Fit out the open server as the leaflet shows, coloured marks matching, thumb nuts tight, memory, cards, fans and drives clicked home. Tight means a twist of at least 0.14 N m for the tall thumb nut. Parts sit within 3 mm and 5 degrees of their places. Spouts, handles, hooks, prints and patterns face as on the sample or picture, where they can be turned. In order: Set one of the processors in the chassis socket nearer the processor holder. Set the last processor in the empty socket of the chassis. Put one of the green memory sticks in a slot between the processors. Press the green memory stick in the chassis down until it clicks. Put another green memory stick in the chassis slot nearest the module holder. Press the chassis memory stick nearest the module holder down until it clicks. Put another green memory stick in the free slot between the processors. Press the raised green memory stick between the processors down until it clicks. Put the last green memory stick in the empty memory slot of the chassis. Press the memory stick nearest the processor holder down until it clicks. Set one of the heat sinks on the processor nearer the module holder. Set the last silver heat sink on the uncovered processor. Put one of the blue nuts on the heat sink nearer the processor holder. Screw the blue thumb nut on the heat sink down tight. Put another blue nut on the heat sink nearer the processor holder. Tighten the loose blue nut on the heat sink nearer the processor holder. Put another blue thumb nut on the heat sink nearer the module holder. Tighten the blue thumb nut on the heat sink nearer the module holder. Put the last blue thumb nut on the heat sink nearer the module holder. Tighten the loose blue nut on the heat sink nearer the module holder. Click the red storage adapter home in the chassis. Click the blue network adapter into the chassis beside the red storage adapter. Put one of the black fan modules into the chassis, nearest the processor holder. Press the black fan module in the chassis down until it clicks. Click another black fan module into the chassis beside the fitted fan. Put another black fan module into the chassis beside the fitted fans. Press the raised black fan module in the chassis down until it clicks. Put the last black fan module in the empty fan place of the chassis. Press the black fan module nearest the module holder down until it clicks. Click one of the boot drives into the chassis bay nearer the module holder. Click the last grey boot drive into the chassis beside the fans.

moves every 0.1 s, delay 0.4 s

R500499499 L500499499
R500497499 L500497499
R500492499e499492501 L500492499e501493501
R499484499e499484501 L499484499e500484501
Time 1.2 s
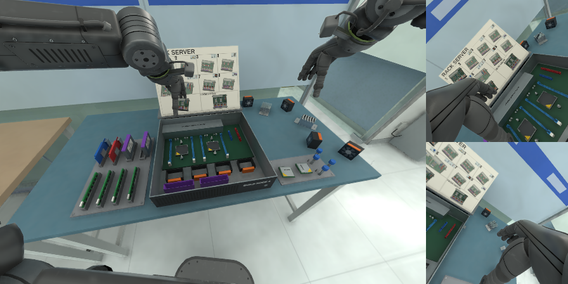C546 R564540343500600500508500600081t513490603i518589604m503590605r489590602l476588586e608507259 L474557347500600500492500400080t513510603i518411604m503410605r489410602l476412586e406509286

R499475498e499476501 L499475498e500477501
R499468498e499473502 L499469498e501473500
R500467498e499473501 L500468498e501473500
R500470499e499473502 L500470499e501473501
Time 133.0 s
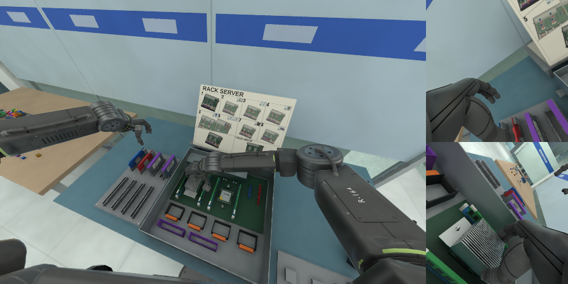C546 R481646334507599516406501534050t512510604i520572606m505572605r492536547l482535543e568575301 L428604358500600500493500400057t513496605i520425605m506426605r492466556l482467550e382545275

hold
hold
hold
hold
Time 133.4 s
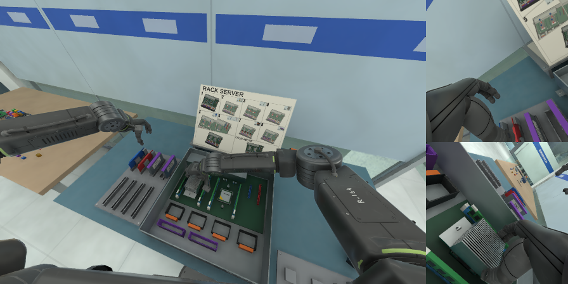C546 R481646334507598516406501534050t513510604i520572606m505572605r492536547l482535543e568576301 L428604358500600500493501400057t513496605i520425605m506426605r492466556l482467550e382545275

Rt503530493i498485499m500486498
R500500499t501515499i499493500m500493500
Rt500499500i501500500m500499500
R501500498i500501500m500501500
Rt500499500i500502500m500502500
Rt500499500i500502500m500502500
Rt500498500i500503500m500503500
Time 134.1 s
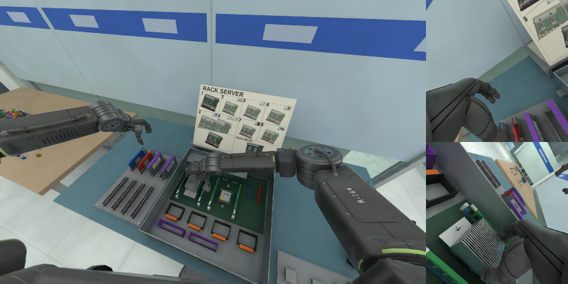C546 R481646334507599516406501534052t512509605i520573606m505573605r492536547l482535543e568576301 L428604358500600500493500400057t513496605i520425605m506426605r492466556l482467550e382545275

Rt500492500i500507500m500507500r500499503l501499502
Rt500493500i500505500m500505500l500499504
R501498499t500496500i500501500m500501500r500497504l500498504
R501492499i500497500m500497500r500498503l500500502
R501485499t500501500r500498503l500500501
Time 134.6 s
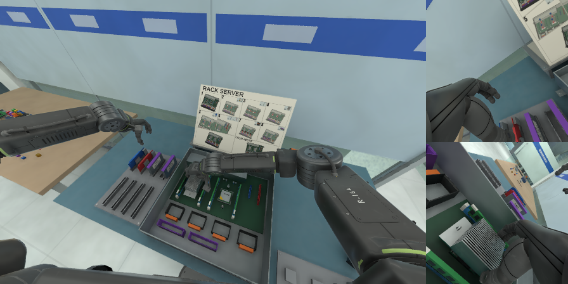C546 R481646334507599516406501534057t512506604i520576606m505576605r492536547l482535543e568576301 L428604358500600500493500400057t513496605i520425605m506426605r492466556l482467550e382545275

R500478499m500499500r500500502l501500501
R500476499
R501482499r500500501l500500501
Rr500500501l500500501
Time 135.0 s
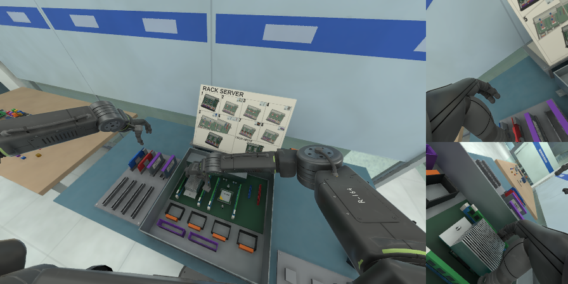C546 R481646334507599516406501534067t512500605i520579606m505579605r492533552l482533547e568576301 L428604358500600500493500400057t513496605i520425605m506426605r492466556l482467550e382545275

Rl500500502
Rr500501501
hold
R502498499t500497500i500503500m500503500
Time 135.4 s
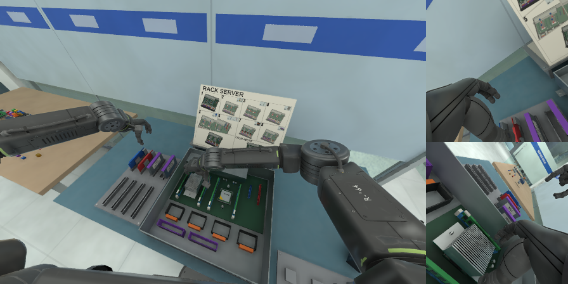C546 R481638334507599516406501534065t512501605i520578606m505578605r492533554l482533548e570572302 L428604358500600500493500400057t513496605i520425605m506426605r492466556l482467550e382545275

R508488499500503500500
R517479500500506501500
R534476503500513501500
R549481504499518501500e540490489
R560488505498523501500
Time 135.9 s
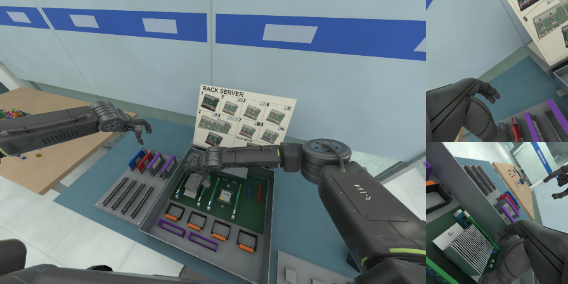C546 R482638334507599516406501534068t512499605i520579606m505579605r492534555l482533550e570572302 L428604358500600500493500400057t513496605i520425605m506426605r492466556l482467550e382545275

R563494506498524501500
R563499506498524501500
R560503505498522501500
R550507504499519501500
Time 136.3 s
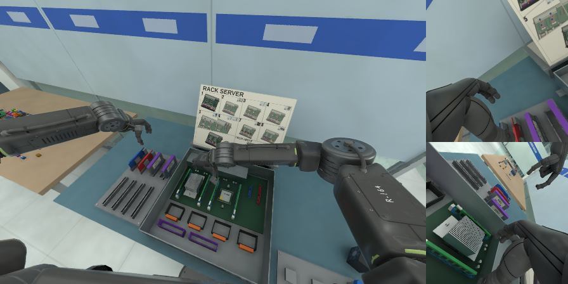C546 R494631335508599514413500549070t512498604i520581606m505581605r492534555l482533550e579569300 L428604358500600500493500400057t513496605i520425605m506426605r492466556l482467550e382545275

R538510503499514500500e520503485
R522508501500509500500e510502492
R510504501
hold
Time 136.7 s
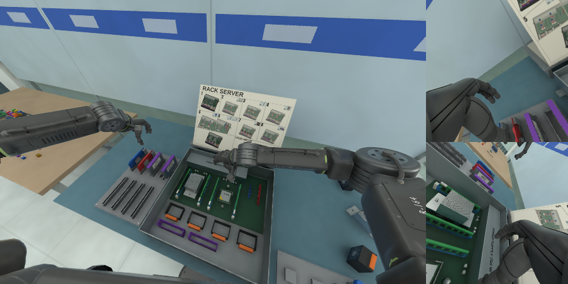C546 R514630337509599509429500571070t512498604i520581606m505581605r492534555l482533550e594569293 L428604358500600500493500400057t513496605i520425605m506426605r492466556l482467550e382545275

hold
hold
hold
hold
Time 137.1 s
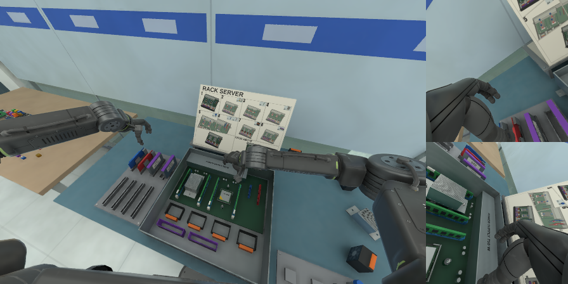C546 R522633338510599508437500578070t512498604i520581606m505581605r492534555l482533550e600570288 L428604358500600500493500400057t513496605i520425605m506426605r492466556l482467550e382545275

B497502495
B490508482
B480516464
B472524448
B467528439
B466529438
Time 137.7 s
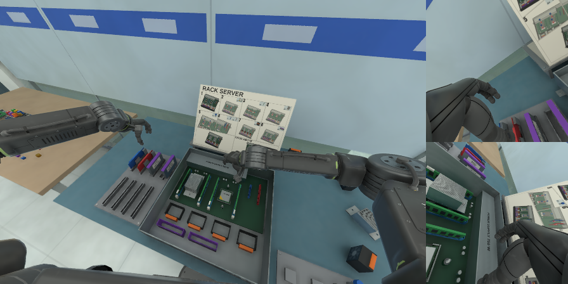C546 R522633338510599508437500578070t512498604i520581606m505581605r492534555l482533550e599570288 L428604358500600500493500400057t513496605i520425605m506426605r492466556l482467550e382545275

B469525445
B477519458
B488510477
hold
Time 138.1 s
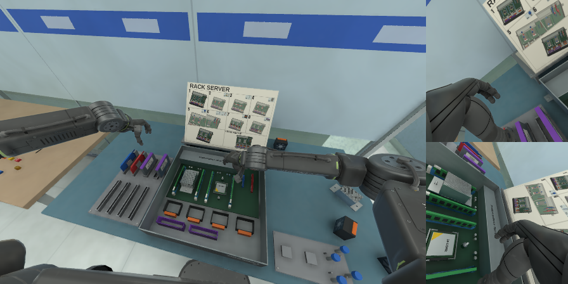C546 R521633338510599508437500578070t512498604i520581606m505581605r492534555l482533550e599570288 L427604358500600501493501400057t513496605i520425605m506426605r492466556l482467550e381545274

R503501501
hold
hold
hold
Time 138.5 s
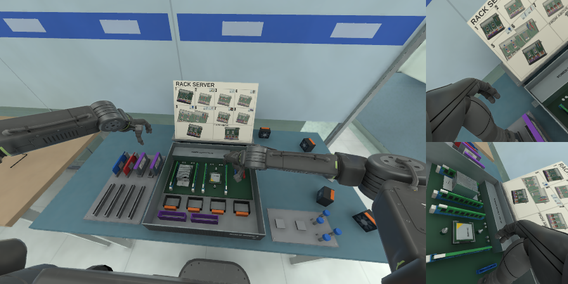C546 R522633339510599508437500578070t512498604i520581606m505581605r492534555l482533550e600570290 L428604359500600501493501400057t513496605i520425605m506426605r492466556l482467550e383545277

hold
hold
hold
R512496501500504500500
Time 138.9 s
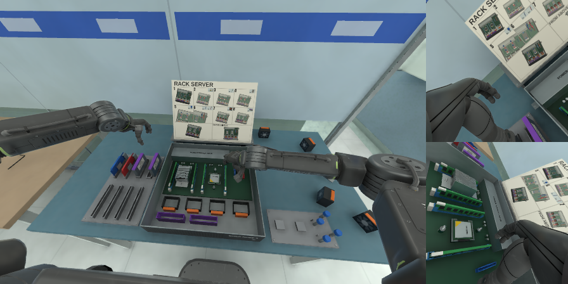C546 R522633338510599508437500578070t512498604i520581606m505581605r492534555l482533550e599570288 L428604358500600500493500400057t513496605i520425605m506426605r492466556l482467550e381545274

R525492501500509501500
R541491503500515501500
R551494504499519502500
R558496505499522502500
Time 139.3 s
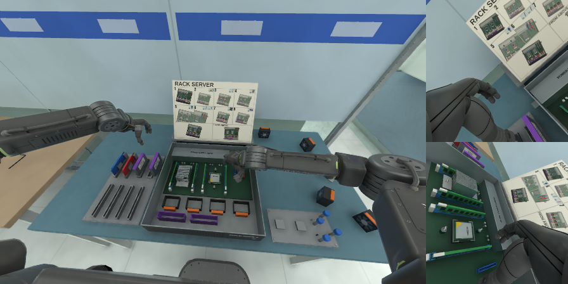C546 R522633338510599508437500578070t512498604i520581606m505581605r492534555l482533550e600570288 L428604358500600500493500400057t513496605i520425605m506426605r492466556l482467550e382545275

R561498506499523502500e525494474
R562499506499524501500e523492475
R562499506499524501500
R561499505500524501500
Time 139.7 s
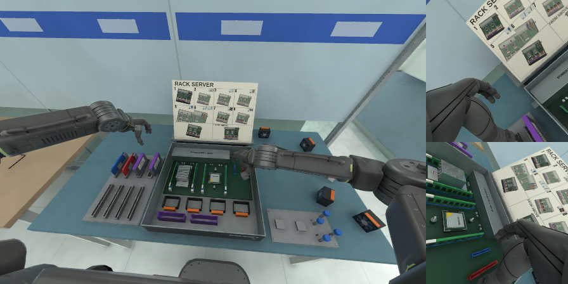C546 R533631340510599506449500586070t512498604i520581606m505581605r492534555l482533550e606569283 L428604358500600500493501400057t513496605i520425605m506426605r492466556l482467550e382545275

R561499505500523501500
R561500505500523502500
R562500506500523502500
R562500506500524502500e510494484
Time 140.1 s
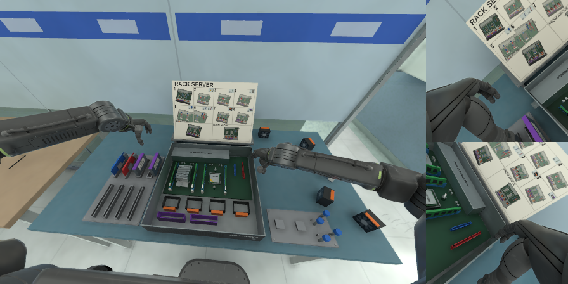C546 R554630342509600502475500597070t512498604i520581606m505581605r492534555l482533550e614567274 L428604358500600500493500400057t513496605i520425605m506426605r492466556l482467550e382545275

R561500505500524501500
R561499505501524501500
R561499505501523501500
R561499506501523501500
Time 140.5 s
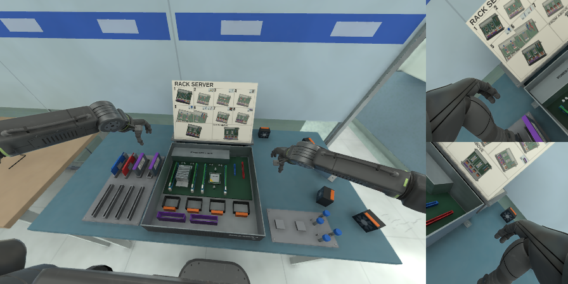C546 R575630344507600500502500600070t512498605i520581606m505581605r492534555l482533550e620566266 L428604358500600500493500400057t513496605i520425605m506426605r492466556l482467550e382545275

R561499506501523501500
R561500505501523501500
R561502505501523501500e499498503
R560504505501524501500
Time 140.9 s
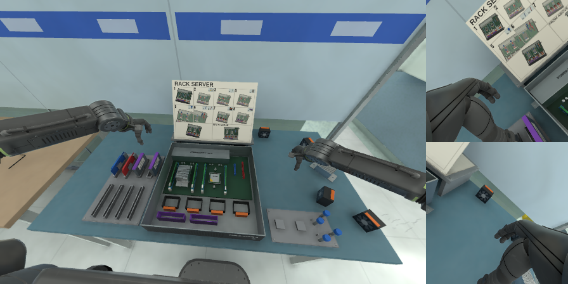C546 R596630346504600498530500595070t512498604i520581606m505581605r492534555l482533550e623564261 L428604358500600500493500400057t513496605i520425605m506426605r492466556l482467550e382545275

R560508505501524501500
R557515505502522501500
R552523505502520500500
R537527503501515500500
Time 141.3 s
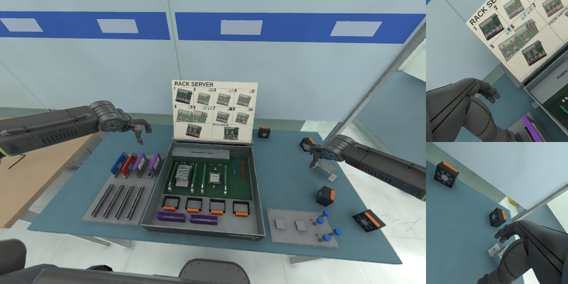C546 R617631349502600498555501584070t512498605i520581606m505581605r492534555l482533550e623564260 L428604358500600500493500400057t513496605i520425605m506426605r492466556l482467550e381545275

R523527501501509499500
R510519500500504499500
hold
hold
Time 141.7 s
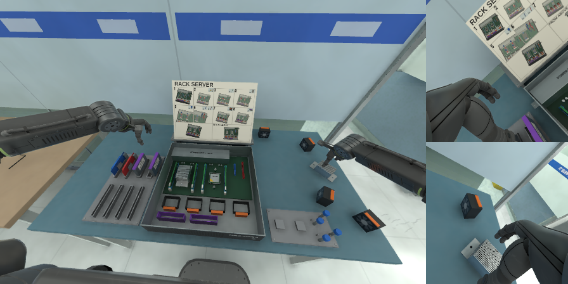C546 R637635351499600499575501566070t512498605i520581606m505581605r492534555l482533550e621566263 L428604358500600500493500400057t513496605i520425605m506426605r492466556l482467550e381545275

R499500499
hold
hold
hold
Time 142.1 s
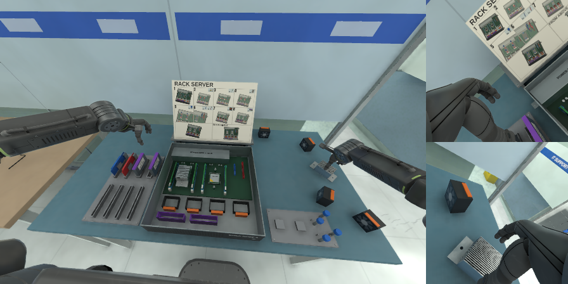C546 R643643351500600499580501559070t512498605i520581606m505581605r492534555l482533550e618570267 L428604358500600500493500400057t513496605i520425605m506426605r492466556l482467550e381545275

R499499499
R498499500
hold
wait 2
R502505498501501500500
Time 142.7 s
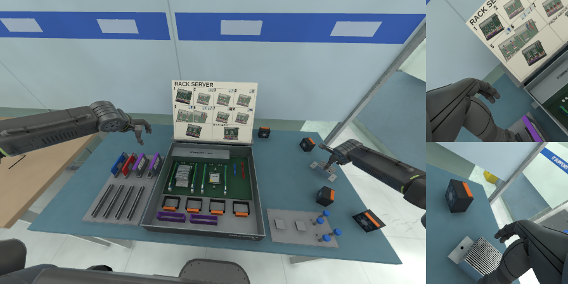C546 R643643351500600499580500560070t512498605i520581606m505581605r492534555l482533550e618570267 L428604358500600500493500400057t513496605i520425605m506426605r492466556l482467550e381545275

R504512497501502500500
R504517497
R503519498
R501517499
R500514499
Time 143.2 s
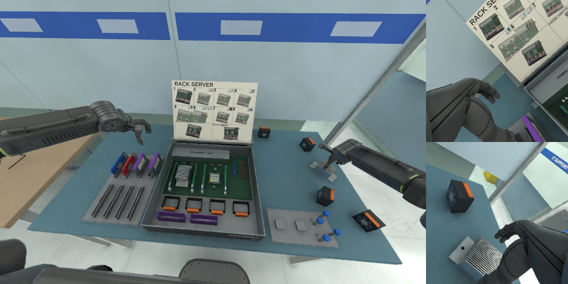C546 R643643352500600500580500559070t512498605i520581606m505581605r492534555l482533550e618570267 L428604358500600500493500400057t513496605i520425605m506426605r492466556l482467550e381545275

R499508499
hold
hold
hold
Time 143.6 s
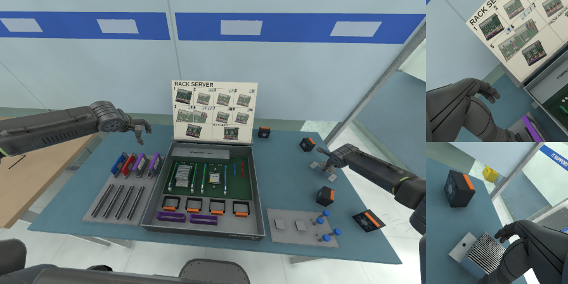C546 R644650351500600500581500558070t512498605i520581606m505581605r492534555l482533550e616573269 L428604358500600500493500400057t513496605i520425605m506426605r492466556l482467550e381545275

R500499499t501503500i500499500m500497500
Rt501505500i500496500m500495500
Rm500495500
Rt500505500i500497500m500495500
Rt500505500i500496500m500495500
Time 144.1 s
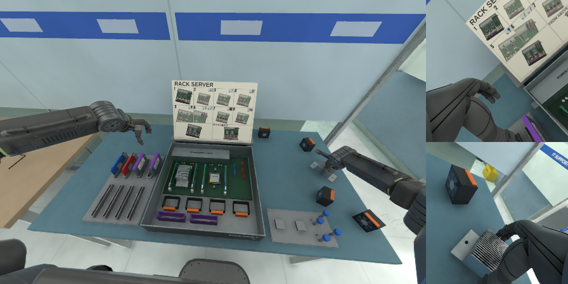C546 R644652351500600500581500558070t512498605i520581606m505581605r492534555l482533550e615575269 L428604358500600500493500400057t513496605i520425605m506426605r492466556l482467550e381545275

Rt500505500m500495500
Rt500504500i500496500m500495500
Rt500499500i500496500m500501500
Rm500501500
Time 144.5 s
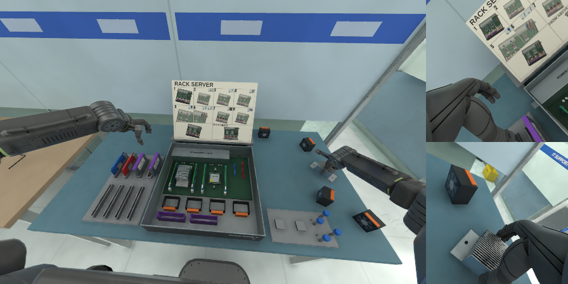C546 R644652351500600500581500558059t513504605i520576606m505574605r492534555l482533550e615575269 L428604358500600500493500400057t513496605i520425605m506426605r492466556l482467550e381545275

Rt500505500i500499500m500497500
Rt501517499i499494500m500491499r500500498l500500499
Rt501528495i499488499m500486497l500500498
Rt502531494i499485499m499485497r500500497l501500498
Rt502531493i499484498m499483496l501500498
R500498499r500500498l501500498
Rr500500498l500500498
Rr500500498l500500498
hold
Rr500500498l500500498
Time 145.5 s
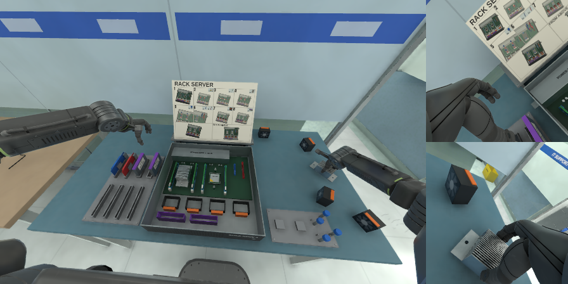C546 R644652351500600500581500558050t513509605i520571606m505571605r492534552l483533547e615575269 L428604358500600500493500400057t513496605i520425605m506426605r492466556l482467550e381545275

hold
hold
Rr499501499l500501499
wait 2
R498484498
R496470498500498500500r500501499l500501499e510483493
R487453497501494500500e517474484
R476444496500488500500
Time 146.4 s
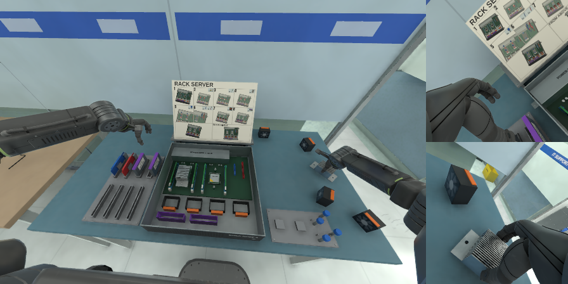C546 R644652351500600500581500558050t513508605i520571606m505571605r491534548l482534543e615574269 L428604358500600500493500400057t513496605i520425605m506426605r492466556l482467550e381545275

R459445495500481500500
R446453494500474500500
R435467494500468500500
R429478493500465500500
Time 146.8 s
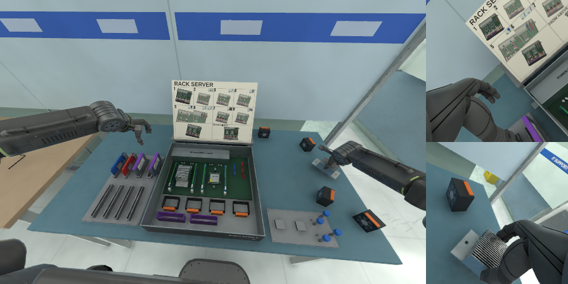C546 R642642351500600501579500561050t513508605i520571606m505571605r491535547l482535543e618570266 L427604358500600500493500400057t513496605i520425605m506426605r492466556l482467550e381545275

R426488493500463500500
R424493493500463500500e500497501
R424497492500462501500e498498506
R423498492499462501500e496498511
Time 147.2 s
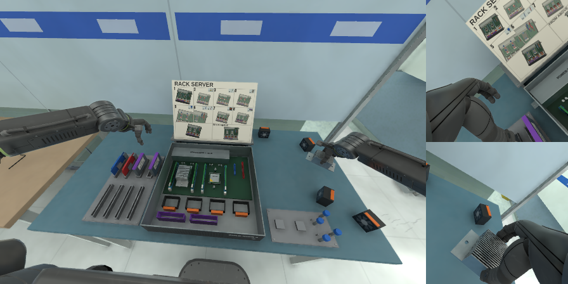C546 R624627349501600501557499582050t513508605i520571606m505571605r491535547l482535543e624563258 L428604358500600500493500400057t513496605i520425605m506426605r492466556l482467550e381545275

R424499492499462501500
R424499493500462500500
R424499493500462501500
R423499492500462501500
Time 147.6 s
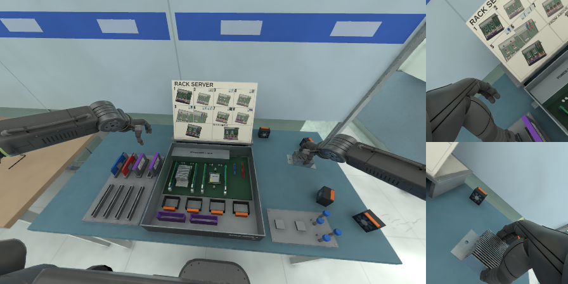C546 R598625347501600501517499599050t513508605i520571606m505571605r491535547l482535543e625561257 L428604358500600500493500400057t513496605i520425605m506426605r492466556l482467550e381545275

R423499492500463501500t501531493m500483496r500501500e482501533
R423499492500463500500e478503536
R424499493500462500500e474502539
R424499492500462500500e469503541
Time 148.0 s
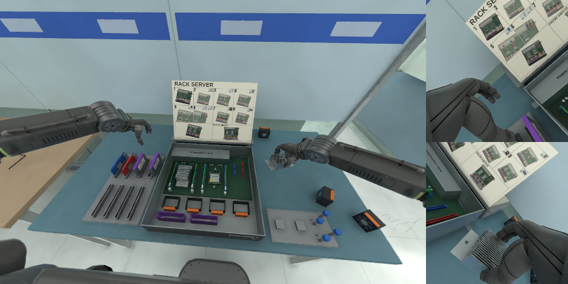C546 R573626345501600500473500596050t513508605i520571606m505571605r491535547l482535543e622562262 L428604358500600500493500400057t513496605i520425605m506426605r492466556l482467550e381545275

R424500492500462501500
R424500492500463501500
R425504492500463501500
R427509493500464501500
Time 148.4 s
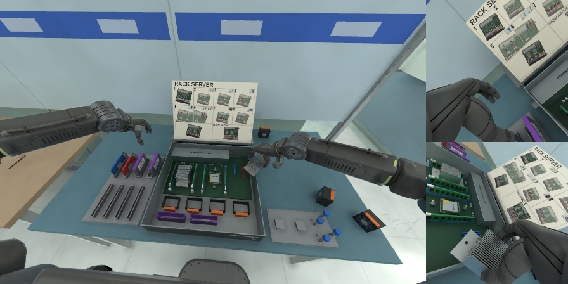C546 R547626342501600500434501575050t512508605i520571606m505571605r492536547l482535543e616563273 L428604358500600500493500400057t513496605i520425605m506426605r492466556l482467550e382545275

R433518493500467501500
R442525494500472501500
R460530495501480500500e459523515
R478528496501489500500e473519507
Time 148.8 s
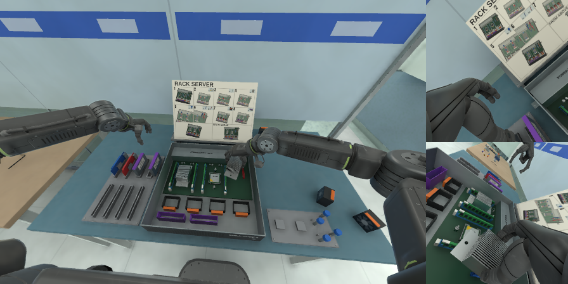C546 R521627340501600500408501540050t512508605i520571605m505571605r492536547l482535543e603565287 L428604358500600500493500400057t513496605i520425605m506426605r492466556l482467550e382545275

R492520497e487511502
Re494505501
hold
hold
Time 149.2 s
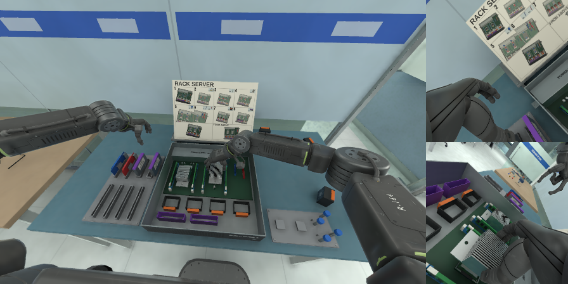C546 R503636338501600500400501509050t512508605i520571605m505571605r492536547l482535543e586573296 L428604358500600500493500400057t513496605i520425605m506426605r492466556l482467550e382545274

hold
hold
hold
R502499499
R503499499
